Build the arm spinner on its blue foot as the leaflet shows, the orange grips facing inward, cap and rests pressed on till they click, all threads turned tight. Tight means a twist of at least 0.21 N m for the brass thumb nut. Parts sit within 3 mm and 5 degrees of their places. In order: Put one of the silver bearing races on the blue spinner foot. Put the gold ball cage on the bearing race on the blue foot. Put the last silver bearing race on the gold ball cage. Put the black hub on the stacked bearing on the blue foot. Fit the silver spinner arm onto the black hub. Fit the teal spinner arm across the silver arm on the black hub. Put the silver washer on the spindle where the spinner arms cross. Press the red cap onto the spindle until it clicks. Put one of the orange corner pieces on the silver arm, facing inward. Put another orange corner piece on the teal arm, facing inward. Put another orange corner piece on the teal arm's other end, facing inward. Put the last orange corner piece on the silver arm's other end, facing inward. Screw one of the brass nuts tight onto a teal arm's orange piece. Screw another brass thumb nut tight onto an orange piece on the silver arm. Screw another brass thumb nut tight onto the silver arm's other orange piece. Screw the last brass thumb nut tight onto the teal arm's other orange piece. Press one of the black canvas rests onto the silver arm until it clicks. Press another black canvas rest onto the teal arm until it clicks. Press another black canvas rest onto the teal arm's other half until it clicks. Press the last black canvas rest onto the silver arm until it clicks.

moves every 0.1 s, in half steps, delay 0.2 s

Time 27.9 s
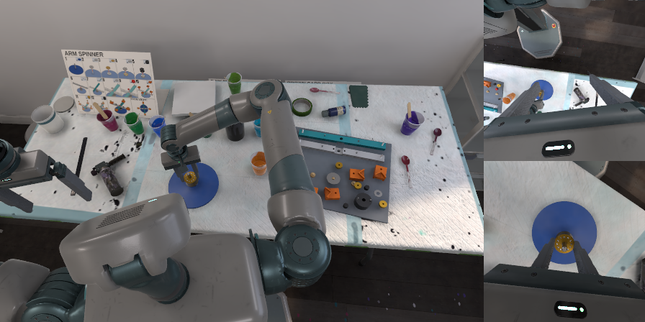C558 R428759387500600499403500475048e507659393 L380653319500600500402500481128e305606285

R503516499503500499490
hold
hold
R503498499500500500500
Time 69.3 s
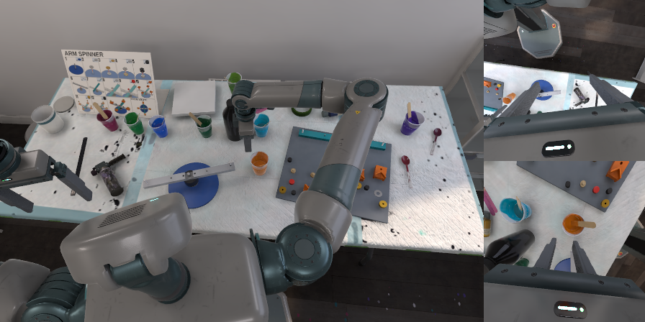C558 R494732411499600500500500400042e574648378 L380653319500600500402500481128e305606285

R673498554501516498500e583500435
R673498554501516498500
R673498554501516498500
R673498554501516498500
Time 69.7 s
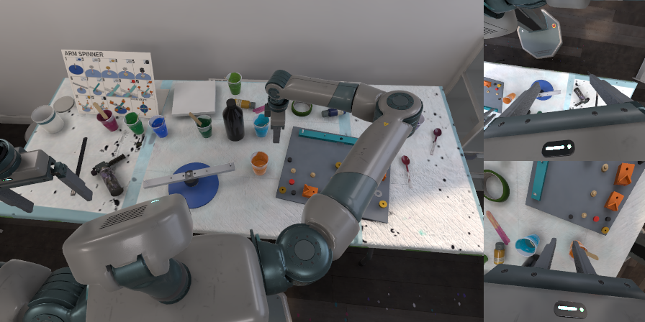C558 R520732420499600500492500400042e588649367 L380653319500600500402500481128e305606285

R672504555501516498500
R670514554501514498500e532512466
R665534551501514498500e520516477
R651560548501512498500e507524492
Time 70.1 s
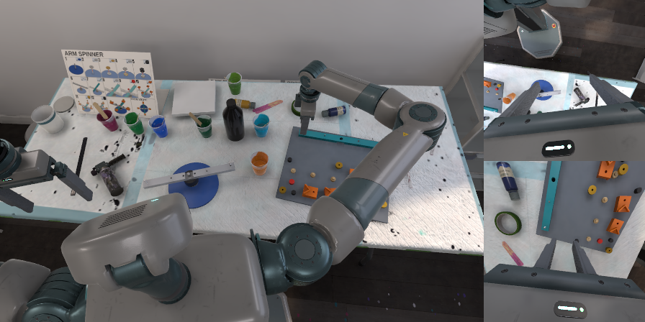C558 R547732429499600500484500401042e596650360 L380653319500600500402500481128e305606285

R625586540501510498500e496532502
R592604529501508498500
R560608520
R533600510
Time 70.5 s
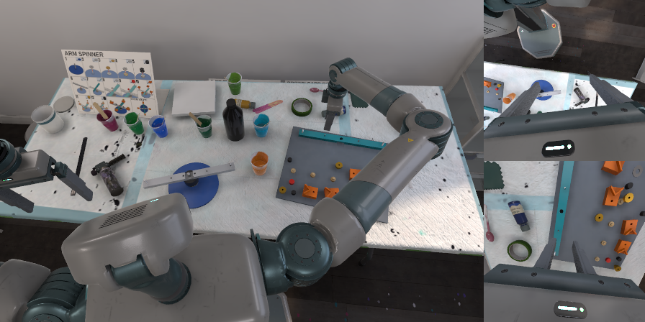C558 R569742436499600499478499403042e597654359 L380653319500600500402500481128e305606285

R516586505
R506564501
R501544498
R499524497
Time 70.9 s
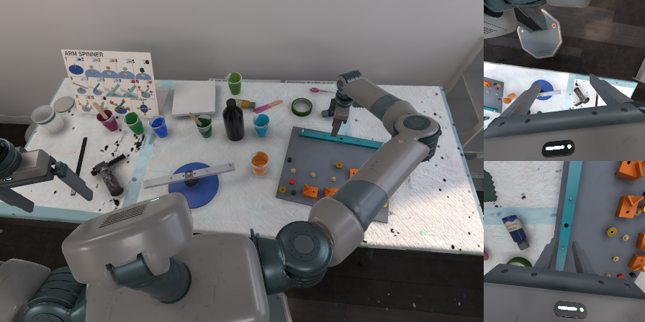C558 R575757438499600499476499403042e595661361 L380653319500600500402500481128e305606285

hold
hold
hold
hold
